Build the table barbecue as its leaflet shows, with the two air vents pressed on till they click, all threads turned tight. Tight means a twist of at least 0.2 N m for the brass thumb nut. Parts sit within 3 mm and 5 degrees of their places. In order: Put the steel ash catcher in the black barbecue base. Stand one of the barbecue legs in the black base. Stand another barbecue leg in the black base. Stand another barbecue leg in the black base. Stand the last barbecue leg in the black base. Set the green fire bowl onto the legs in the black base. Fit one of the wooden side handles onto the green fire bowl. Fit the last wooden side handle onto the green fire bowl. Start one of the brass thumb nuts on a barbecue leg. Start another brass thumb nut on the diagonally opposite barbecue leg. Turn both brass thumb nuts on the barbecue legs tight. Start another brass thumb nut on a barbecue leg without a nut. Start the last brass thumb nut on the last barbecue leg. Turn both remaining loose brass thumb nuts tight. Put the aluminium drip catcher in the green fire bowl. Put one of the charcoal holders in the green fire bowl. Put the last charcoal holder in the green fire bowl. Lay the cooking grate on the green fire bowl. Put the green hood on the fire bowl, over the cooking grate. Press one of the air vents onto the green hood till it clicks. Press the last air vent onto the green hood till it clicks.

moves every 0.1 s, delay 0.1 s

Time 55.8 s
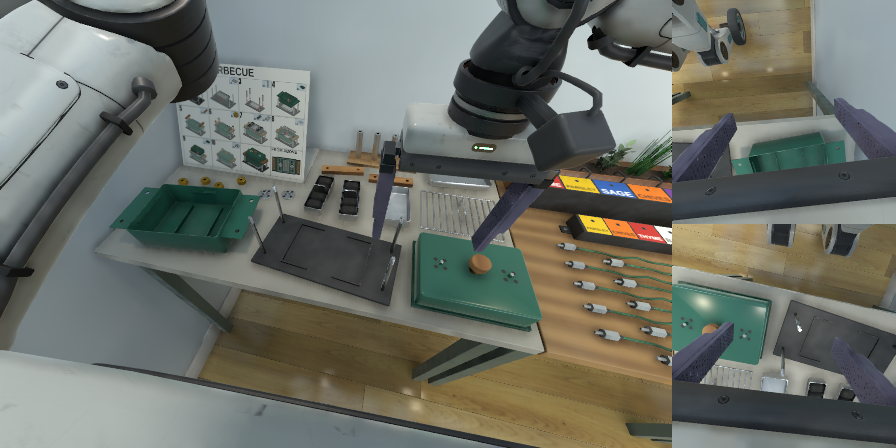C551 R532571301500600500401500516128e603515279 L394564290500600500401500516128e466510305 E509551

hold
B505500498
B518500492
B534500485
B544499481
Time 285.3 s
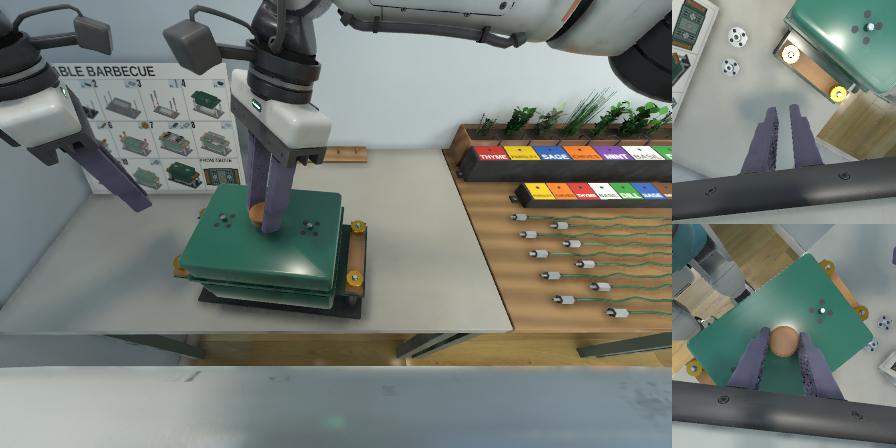C555 R473573304471593477438500578037e566514303 L422574313500600500564500423016e370527262 E500555

R500510499499500500500
R500512499
R500510500
R501506499
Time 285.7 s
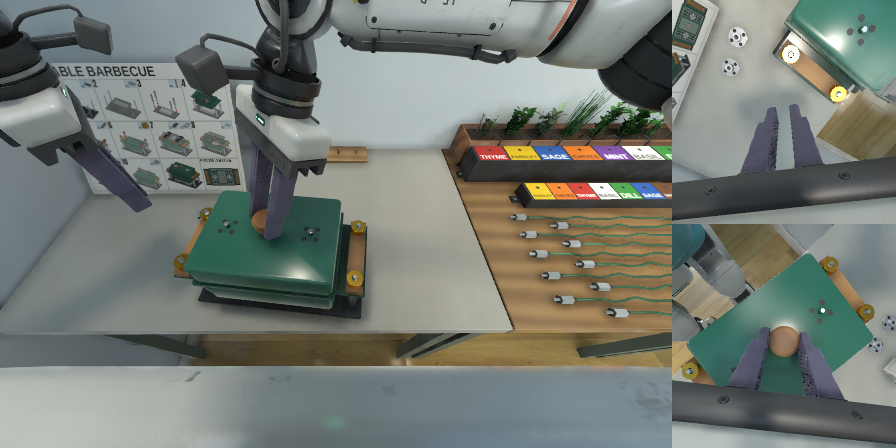C555 R472578303471593476438500578037e566516303 L422574313500600500564500423016e370527262 E500555

hold
hold
R500501500500500500515
hold
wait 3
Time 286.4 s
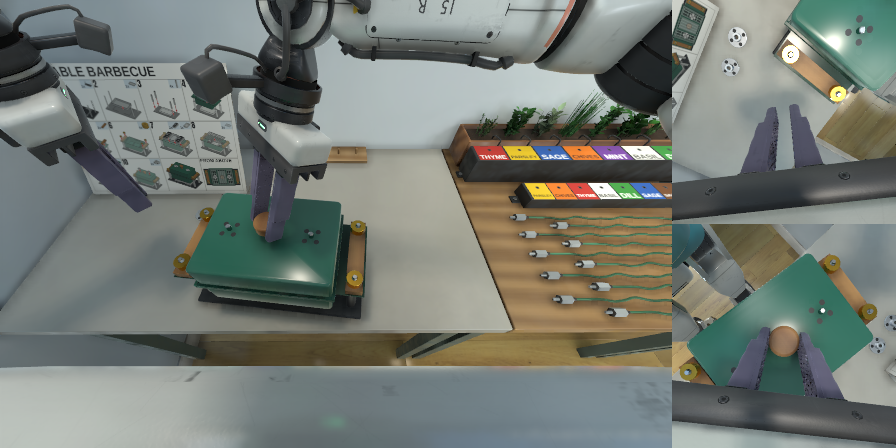C555 R473579303471593476438500578037e566517304 L422574313500600500564500423016e370527262 E500555

hold
R500498500 L500502502500501500524
R502486500500501499500 L498511510500504500500
R507475502501503499500 L495522520500508500500
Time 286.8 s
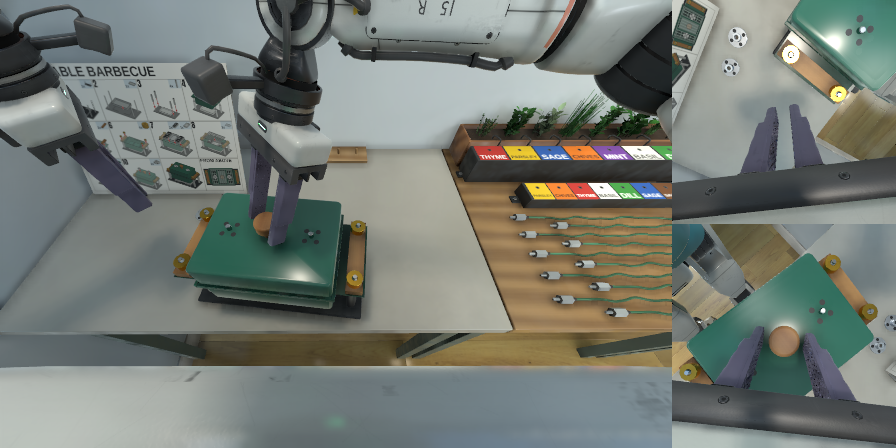C555 R473579303471593476438500578052e566517304 L422575313500600500564500423016e370527262 E500555

R526477505502512497500 L493533529500511500500
R547485508503521495500 L492540535500513500500
R559491510503526494500e552479480 L492542537501514500500
R562493510503527493500e552480475 L491543537501515500500
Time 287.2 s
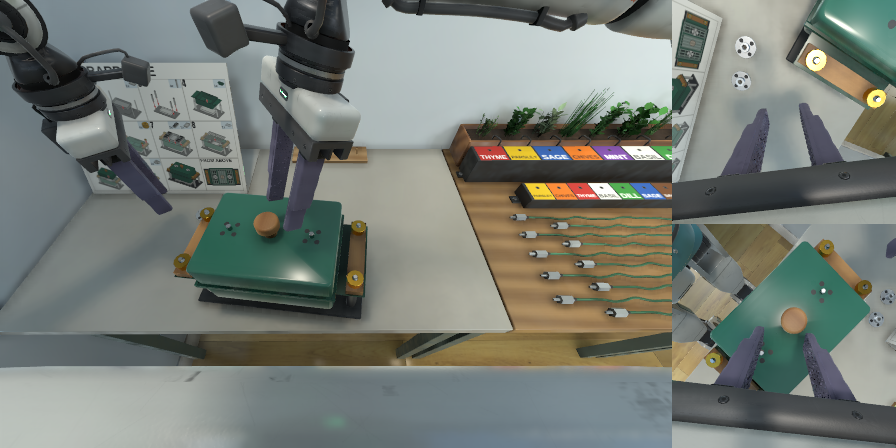C555 R484570305471595484453500588052e577510300 L420588325500600499551499414040e373531267 E500555

R564495509502527492500e546485474 L490544536501515500500
R565497510500528491500e542490473 L491543534501513501500
R565499510499528491500e538494473 L494537527501510501500
R565500508499528491500e535498473 L496528519502507500500
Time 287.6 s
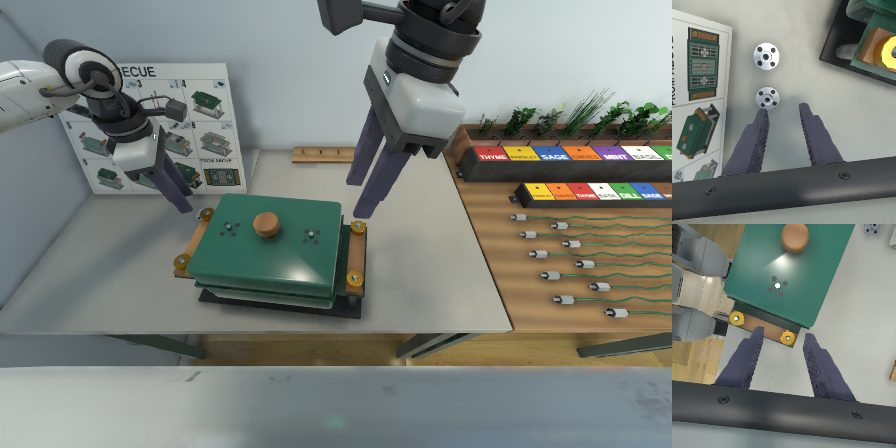C555 R511567310478598499493500600052e598503289 L416607340500600499532499405040e379537276 E500555

R565501508499528491500e532500473 L498515510
R565502508498528491500e528502474 L499505503501501500500
R565505507497528492500e525506476
R562509507496526492500e522509479
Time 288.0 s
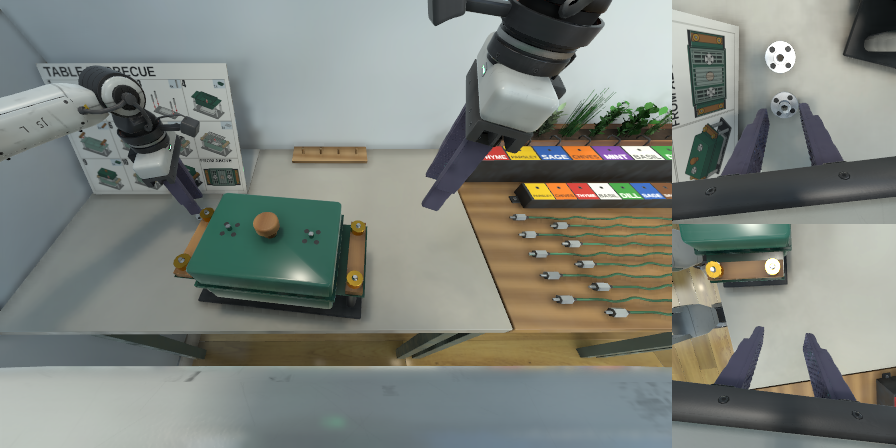C555 R539568313490599504535500594052e613503276 L415615345500600500526500403040e381540278 E500555

R550514505496521493500e516509485
R534516504497515495500
R517511502
R506504501500502499500
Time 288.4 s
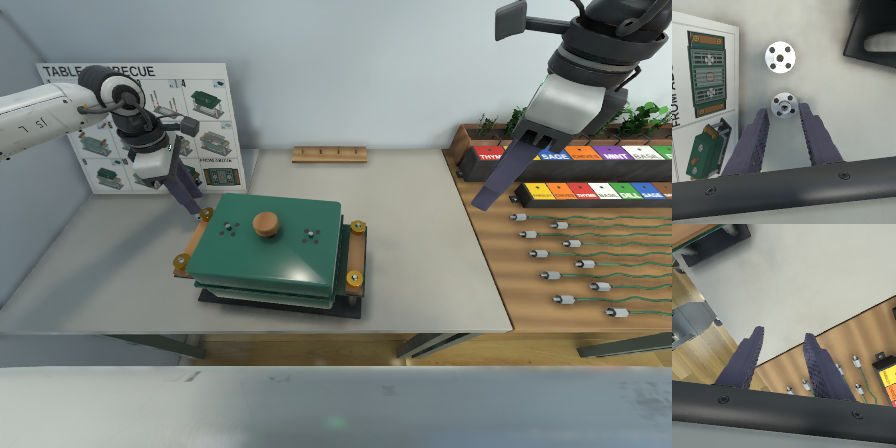C555 R561573316499600500563501578052e621508269 L415615345500600500526500403040e381540278 E500555

R501500500
hold
hold
hold
hold
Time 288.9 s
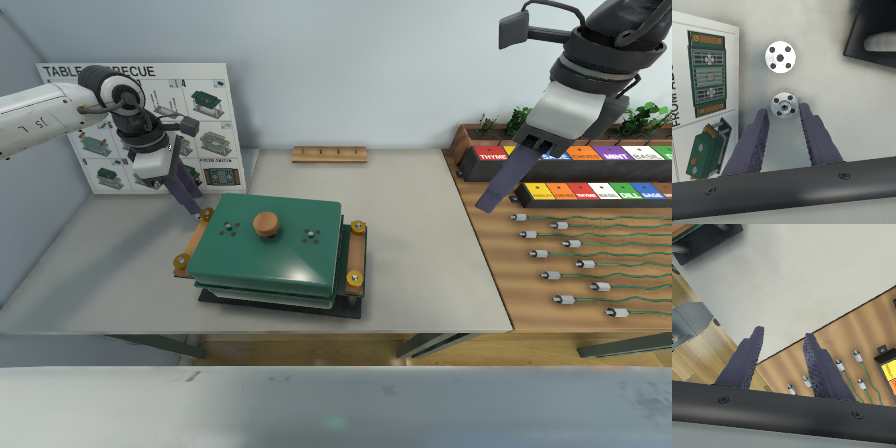C555 R562574316500600500564500577052e621508269 L415615345500600500526500403040e381540278 E500555

R500501501
hold
hold
hold
L500510499
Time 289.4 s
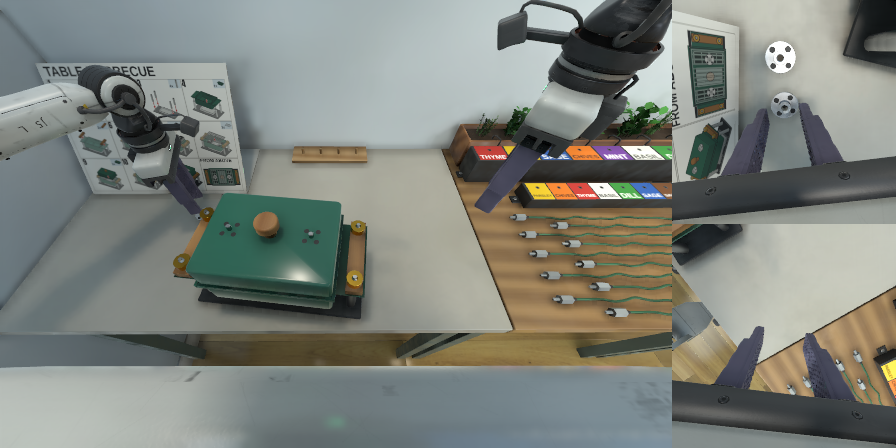C555 R562574316500600500564500577052e621508269 L415615345500600500526500403040e381540278 E500555

L500519499
L500520499
L500515500500500500460
L500509500
